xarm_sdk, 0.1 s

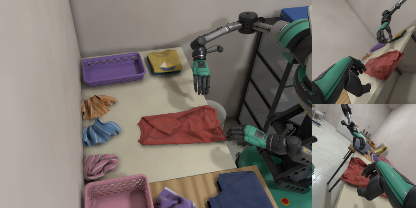R 501 -194 850, 5 33 -94, 13 93 33, 38, tips 15 21 124, 21 73 125, 4 74 125, -13 74 122, -27 77 109. L 457 92 829, 47 -40 -79, -60 50 -62, 40, tips 15 -20 124, 21 -74 125, 4 -75 125, -12 -75 121, -27 -77 110. Base. Camera 921 792 1772, -14 -71 -69, -98 19 0
right.set_servo_cartesian([500.8, -194.0, 850.1, 160.5, 0.1, 172.3])
right.set_gripper_position(336)
right.move_thumb(15.0, 20.5, 123.9)
right.move_index(21.0, 72.6, 125.4)
right.move_middle(4.1, 74.4, 125.1)
right.move_ring(-12.7, 74.4, 121.7)
right.move_little(-27.5, 76.8, 109.3)
left.set_servo_cartesian([456.7, 92.0, 829.4, -141.7, -0.1, -129.9])
left.set_gripper_position(351)
left.move_thumb(14.9, -19.6, 124.0)
left.move_index(21.2, -74.0, 125.3)
left.move_middle(3.9, -74.5, 124.9)
left.move_ring(-12.4, -74.6, 121.4)
left.move_little(-27.4, -76.7, 109.5)
base.move(0.0, 0.0, 0.0)

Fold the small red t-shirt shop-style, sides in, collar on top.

right.set_servo_cartesian([505.0, -177.9, 841.3, 165.5, 0.1, 176.3])
right.set_gripper_position(302)
right.move_thumb(15.0, 24.5, 123.9)
right.move_index(21.0, 69.6, 125.4)
right.move_middle(4.1, 72.4, 125.1)
right.move_ring(-12.7, 73.4, 121.7)
right.move_little(-27.5, 74.8, 109.3)
left.set_servo_cartesian([456.9, 92.2, 828.9, -141.7, -0.1, -129.9])
left.set_gripper_position(353)
left.move_thumb(15.0, -19.4, 124.0)
left.move_index(21.2, -74.1, 125.2)
left.move_middle(3.9, -74.6, 124.9)
left.move_ring(-12.4, -74.7, 121.4)
left.move_little(-27.4, -76.9, 109.5)
base.move(-0.2, 0.0, 0.0)
